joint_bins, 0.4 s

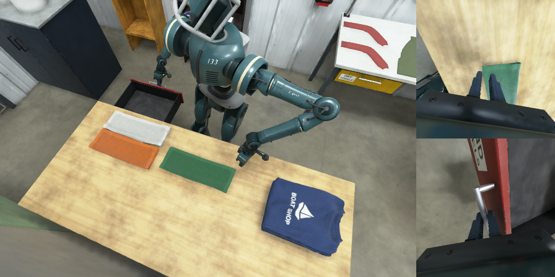R joints -67 39 19 93 -111 19 -139, 79 -524 727, 35 -6 -93, 89 32 31, 12. L joints 43 100 -83 136 -124 51 138, 258 378 921, 17 -1 -99, 99 0 17, 17. Torso joints 493. Base. Camera 652 517 1936, -34 -32 -88, -65 76 -3

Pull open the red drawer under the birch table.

130 122 134 126 128 135 119 0 128 128 128 128 128 128 128 39 128 128 128 128
